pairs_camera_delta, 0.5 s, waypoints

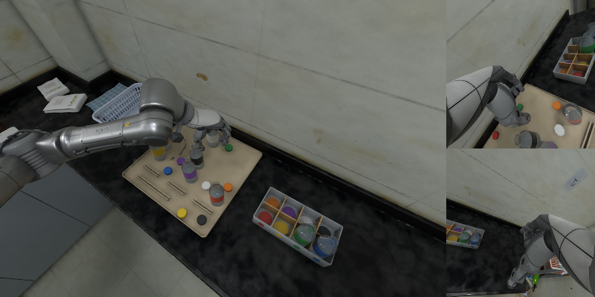R 283 214 159, 3 60 80, 81 -48 33, 104, tips 9 -10 133, 25 112 135, 7 113 135, -11 113 131. L -32 -13 624, 3 60 80, -90 36 -23, 52, tips 13 -16 134, 26 -85 135, 7 -84 135, -11 -44 71. Base. Camera 1470, -3 -60 -80

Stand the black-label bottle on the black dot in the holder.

R: position x=+0 y=+0 z=+0 | L: position x=-72 y=-27 z=+68 rotation rx=+0.0 ry=-0.7 rz=-0.1 grip=-1 thumb thumb_x=+1 thumb_y=-1 thumb_z=-1 index index_x=+0 index_y=+1 index_z=+0 middle middle_x=+0 middle_y=+0 middle_z=+0 ring ring_x=+0 ring_y=+0 ring_z=+0 | base forward=+0 left=+0 turn_left=+0.0
